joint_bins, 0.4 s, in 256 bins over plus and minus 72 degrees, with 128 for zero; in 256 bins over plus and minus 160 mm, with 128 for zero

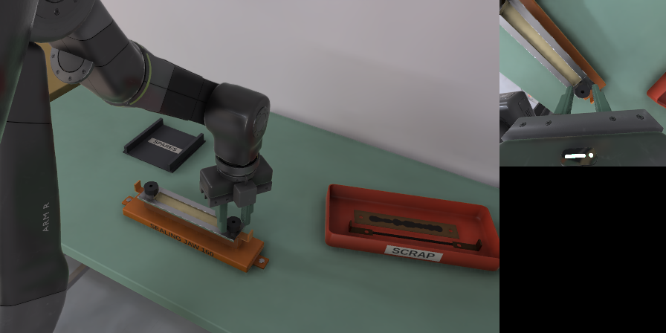R joints 57 28 99 0 54 126, 229 -386 80, 0 0 -100, -5 -100 0, 35. Torso joints 373. Camera -251 -117 666, 66 -40 -64, -48 -88 6

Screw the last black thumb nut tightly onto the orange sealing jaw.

128 128 128 128 128 46 81 128
